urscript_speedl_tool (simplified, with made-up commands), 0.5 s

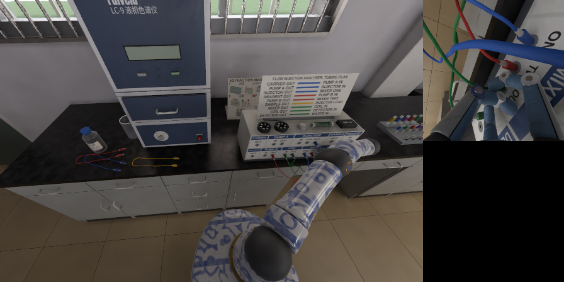R 631 704 533, -15 87 46, 4 -46 89, 16, tips 0 28 101, 7 -5 123, -9 -5 123. Base. Head -5 47. Camera 749, 0 73 68, 100 0 0

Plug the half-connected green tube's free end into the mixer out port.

speedl(in_tool([-0.003, -0.022, -0.011, 0.00, 0.00, 0.00]), a=5)
rq_move(233)
set_thumb([0.000, 0.000, 0.002])
set_index([0.000, 0.000, 0.000])
set_middle([0.000, 0.000, 0.000])
set_base([0.001, 0.000, 0.005])
set_head([0.00, 0.00])
